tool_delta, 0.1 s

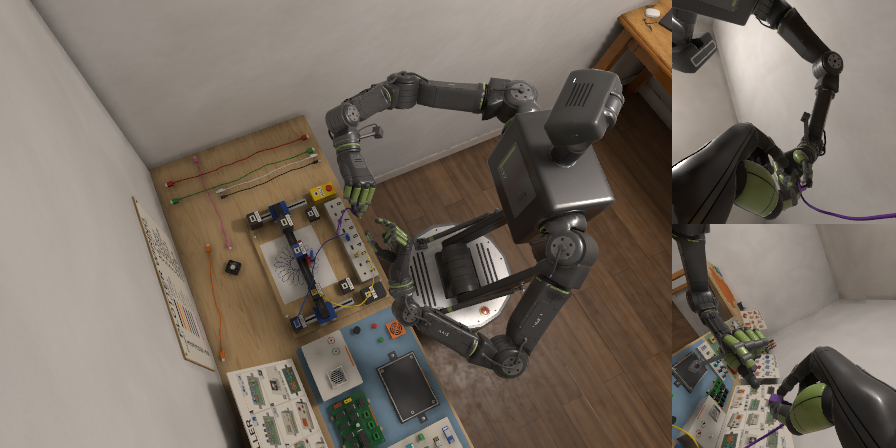R 82 1033 466, -13 73 -67, 49 -54 -69, 1, tips 16 36 124, 16 58 126, 7 45 65, -10 42 58, -21 41 53. L 129 1067 430, -77 -30 56, -64 39 -67, 14, tips 15 -26 124, 15 -67 126, 7 -44 75, -10 -40 66, -21 -40 59. Base. Camera 1424, 3 92 38, 100 -3 0

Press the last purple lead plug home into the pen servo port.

R500500499500500500499t500508498i501492498m500500500r500500500l500500499 L500500507500500500501t500500500i500499500r500500500l500500500
